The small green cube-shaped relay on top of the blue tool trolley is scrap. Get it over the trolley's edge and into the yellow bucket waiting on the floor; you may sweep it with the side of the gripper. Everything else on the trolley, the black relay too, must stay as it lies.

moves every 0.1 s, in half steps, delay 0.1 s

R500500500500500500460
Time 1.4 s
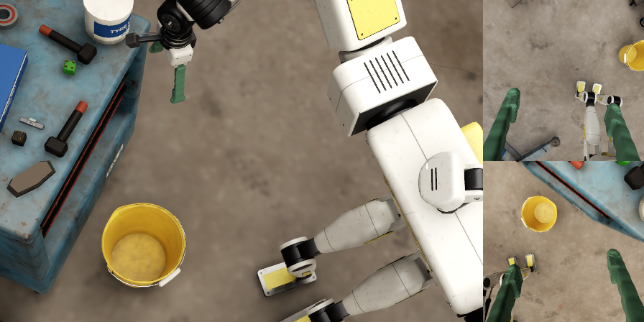C565 R521833445500600500460500592124e579733485 L625790240500600500460500592124e701707235

R492502502500496500460
R480506505500490500460
R467508509501484502500
R453512513501480502460
R442514518501474502460
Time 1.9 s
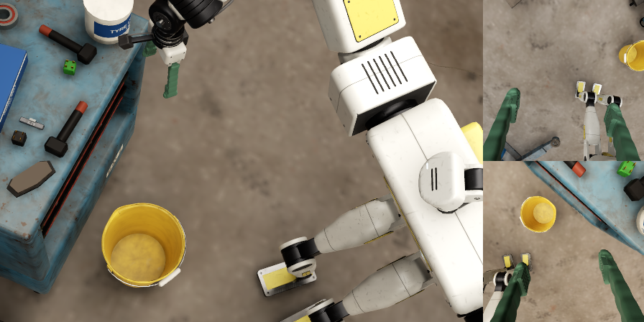C565 R516835446500600500451500587095e576733483 L626790240500600500460500592124e701707235

R430516521502470504462
R426518525502468504500
R423520529502466504500
R419522530500466504500
R418524533500466504500
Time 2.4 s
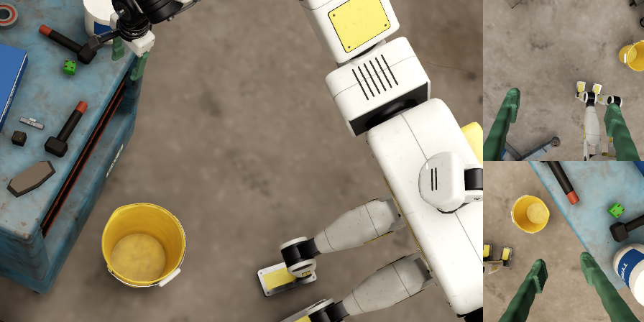C565 R496840452498600500428498569050e566734473 L626790240500600500460500592124e701707235

R419526535500464504500
R422528536500464504500
R424530537497466503500
R427534538497466503500
R433540537499466503500
